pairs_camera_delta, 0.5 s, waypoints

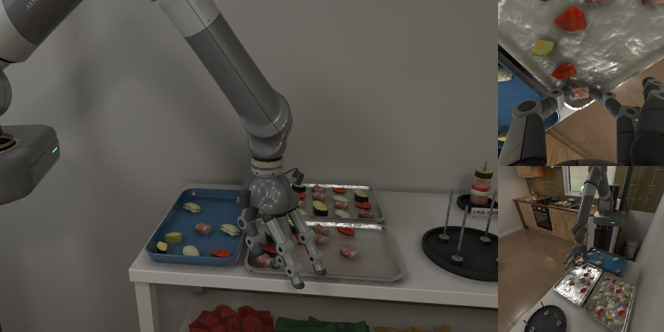R 37 175 845, 2 94 34, 66 24 -71, 34, tips 0 -30 176, 30 111 168, 0 27 178, -30 110 168. Base. Camera 491, -1 -94 -35

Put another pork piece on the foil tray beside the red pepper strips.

position x=-1 y=-23 z=-8 grip=+4 thumb thumb_x=+0 thumb_y=-1 thumb_z=+0 index index_x=+0 index_y=+12 index_z=-10 middle middle_x=+0 middle_y=+2 middle_z=+0 ring ring_x=+0 ring_y=+14 ring_z=-10 | base forward=+0 left=+0 turn_left=+0.0
